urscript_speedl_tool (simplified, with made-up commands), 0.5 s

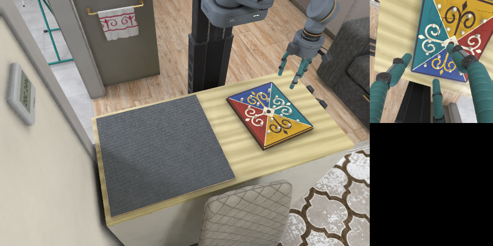R 439 735 772, 0 100 -1, -16 -1 -99, 80. Base. Camera 921, 0 81 59, 100 0 0

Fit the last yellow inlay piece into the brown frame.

halt
